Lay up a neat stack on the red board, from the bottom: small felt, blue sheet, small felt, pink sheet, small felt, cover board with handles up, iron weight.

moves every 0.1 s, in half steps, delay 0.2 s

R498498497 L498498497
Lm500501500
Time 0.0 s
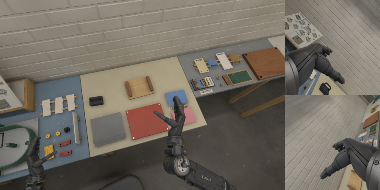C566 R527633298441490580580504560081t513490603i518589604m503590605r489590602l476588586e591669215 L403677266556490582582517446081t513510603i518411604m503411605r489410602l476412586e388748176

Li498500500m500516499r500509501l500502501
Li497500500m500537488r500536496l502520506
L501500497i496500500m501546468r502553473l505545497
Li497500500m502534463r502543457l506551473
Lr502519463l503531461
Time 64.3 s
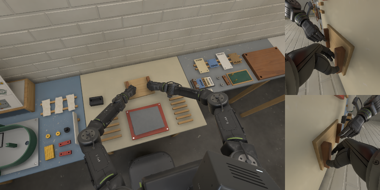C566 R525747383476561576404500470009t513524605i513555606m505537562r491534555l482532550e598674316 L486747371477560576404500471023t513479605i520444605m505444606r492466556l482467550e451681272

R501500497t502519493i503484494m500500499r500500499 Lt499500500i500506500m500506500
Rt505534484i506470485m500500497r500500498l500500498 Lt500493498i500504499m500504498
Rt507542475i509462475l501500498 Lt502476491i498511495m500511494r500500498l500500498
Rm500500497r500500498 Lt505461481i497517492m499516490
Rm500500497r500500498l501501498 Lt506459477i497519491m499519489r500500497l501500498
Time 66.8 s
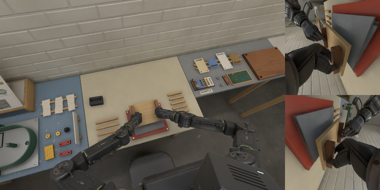C566 R537735325479561577404500473005t513528604i513553605m506538553r492536547l482535543e639694281 L498735314479561577404499474013t513475604i517449605m505449605r491465547l482465542e427685233

L503504486
hold
hold
hold
R501506497 L501506497
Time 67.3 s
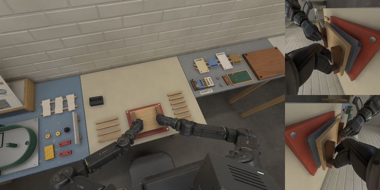C566 R538737319479561577403500474005t513528604i513553605m506538553r492536547l482535543e640695277 L499737309479561576404500474013t513475604i517449605m505449605r491465547l482465542e427686230

R501514497 L501514497t503460477r500499500
R501520497 L501520497
R501520497 L501520497
R501514497 L501514497
hold
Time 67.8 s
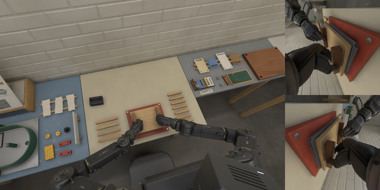C566 R538740319479561577403500474005t513528604i513553605m506538553r492536547l482535543e639697276 L499740309479561577404500474013t513475604i517449605m505449605r491464547l482465542e428688230

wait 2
Rt503522492i504477491 Lt500477492i500511496m500510496
R500498500t501500500i500499500 L500498500t501500500i500501500m500501500
R500496500t500499500i500501500 L499496498t500501500i500499500m500499500
R502494499t500499500i499502500 L499494498t500501500i500498500m500499500
R502490499t500499499 L499490498t500501499m500498499
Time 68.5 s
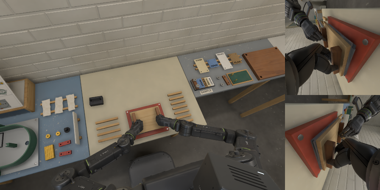C566 R538740319479561577403500474008t513526605i513555606m506538553r492536547l482535543e639697276 L499740309479561577404500474016t512478605i517449605m505448605r491464547l482465542e428688230

R502484499t500498499i500502499 L500482500t500502500i499498500m500498500
R500470504t500491500i500508500m500499504r500500501l500499503 L497468507t500507500i500492500m500491500r500501503l500501503
R506456513t500491500i500510499m500498506r500498505 L490454514502500499500i502490500m500491500
R529454531i500506500m500498506r500499504l501498505 L474452523503492489500t500504500i503493500r500501506l501502505
R557458549t500497500i501500500m500500505l500500503 L458456527503482479500r500501504l500501502
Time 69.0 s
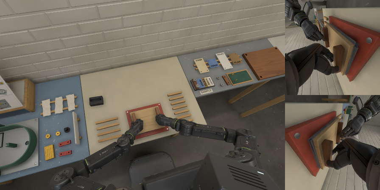C566 R538737320479561577403500474016t512520604i512561605m506537555r492536548l481534544e640695278 L499737309479561576404500474028t512482605i517442605m505442605r491465548l481465544e427686231

R583468561i500498500m500501504r500500502l500500502 L443462529502474470500r500500503l501502503
R595474565i500498500l500500501 L437468528505470466500r500500502
R600482562r500500502l500500501 L432472526504468465500e492494460
R598486559r500500502 L431476525504468465500l500500501e494498461
R583490549l501500501 L428476524504468465500r500500501e495500463
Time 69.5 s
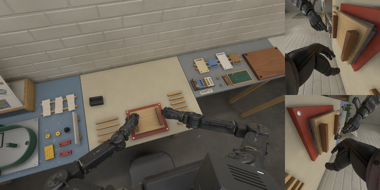C566 R551730331479561577403500474022t512516604i513563605m506537562r492534553l482533548e651679281 L489729315479563574410516460035t512485604i519437605m505437605r492466554l482468549e424683225

R564494538 L427478522504468465500e501506464
R537496522r500500501 L427480522505468464500l500499501e504510465
R517498508l500499501 L427482522505468464500
R506498501 L427484522505468466500r500501501
L427484522505468466500
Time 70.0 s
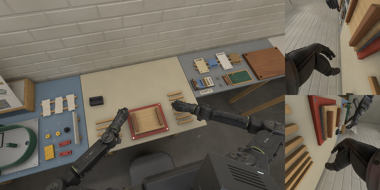C566 R566728339479561577403500474022t512516604i513563605m506537562r492534555l482533549e656669281 L474724321479567571428539442035t512485604i519437605m505437605r492466555l482467550e424683217

L427486522504468465500
L427488522504468465500
L428488524504466465500
L428490524504466465500
L428492524504468465500
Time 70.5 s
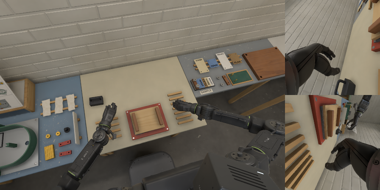C566 R566728340480561577403500474022t512516604i513563605m506537562r492534555l482532550e656669280 L458722326481571568456556430035t512485604i519437605m505437605r492467556l482467550e426687213

L427492527505468466500
L427496527505468466500
L428500529504468465500
L432506531504468465500
L437510535503470467500
